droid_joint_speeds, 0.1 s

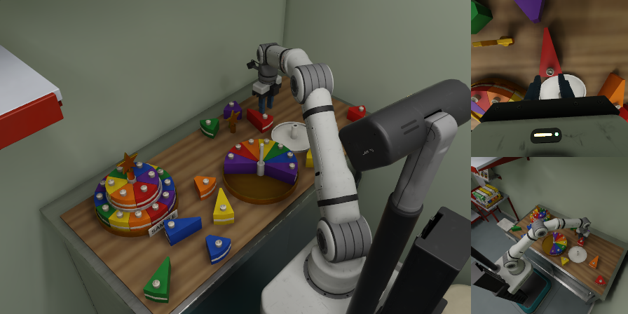R joints 33 44 68 0 68 -32, 620 -357 1011, 0 0 -100, 0 -100 0, 35. Torso joints 511. Base. Camera -180 646 1941, 51 -53 -68, -72 -69 0

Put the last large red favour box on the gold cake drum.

[0.00, 0.04, -0.04, 0.00, 0.00, 0.00, 0.68, 0.000, 0.000, 0.000, 0.00]
